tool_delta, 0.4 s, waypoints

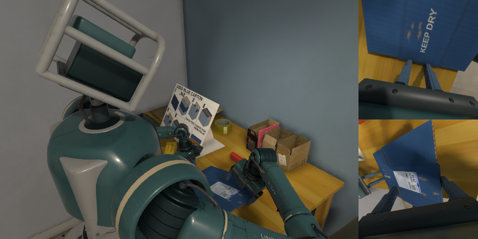R 170 637 640, -23 91 34, 53 41 -74, 100. L 2 740 866, 15 97 -21, -82 0 -58, 30. Base. Camera 756, -3 46 88, 100 7 0

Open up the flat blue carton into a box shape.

R500524540482500500499 L500501503500487500501 B500500500
